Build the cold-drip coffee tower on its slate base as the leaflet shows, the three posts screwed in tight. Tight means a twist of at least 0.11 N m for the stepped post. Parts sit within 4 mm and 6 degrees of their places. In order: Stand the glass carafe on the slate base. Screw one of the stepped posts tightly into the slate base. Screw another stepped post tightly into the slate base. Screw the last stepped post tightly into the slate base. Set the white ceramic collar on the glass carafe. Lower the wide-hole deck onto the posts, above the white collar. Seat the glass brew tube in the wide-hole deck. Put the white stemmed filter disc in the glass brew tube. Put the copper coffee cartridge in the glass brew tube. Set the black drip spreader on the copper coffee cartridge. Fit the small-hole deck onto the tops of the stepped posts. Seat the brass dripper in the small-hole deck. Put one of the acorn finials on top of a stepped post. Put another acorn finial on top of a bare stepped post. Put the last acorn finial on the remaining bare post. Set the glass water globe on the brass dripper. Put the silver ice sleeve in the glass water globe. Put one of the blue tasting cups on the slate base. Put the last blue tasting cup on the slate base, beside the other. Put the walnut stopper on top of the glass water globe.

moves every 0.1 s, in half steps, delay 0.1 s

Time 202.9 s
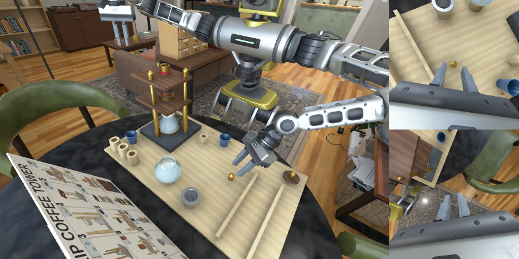C540 R435553436500600500400500497017e449526501 L541623343451587491481500598035e632544338

hold
L496512498500498500500
L492524499
L489534499
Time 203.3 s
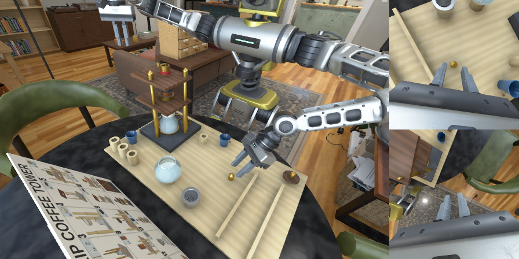C540 R435553436500600500400500497017e449526501 L540626343451587490480500598035e630545337

L490536498
L493530498
L494522499
L497512500498498501500
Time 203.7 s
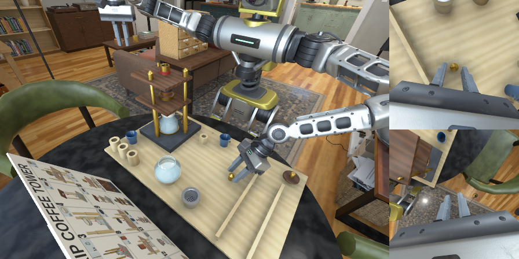C540 R435553436500600500400500497017e449526501 L539632343451587490480500598035e627548336

hold
L500500500500500500500
hold
hold
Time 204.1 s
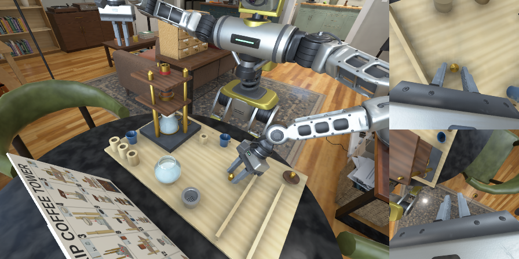C540 R435553436500600500400500497017e449526501 L539633343451586490479500598035e626549336

L500500500500500500478
hold
hold
hold
L500496500
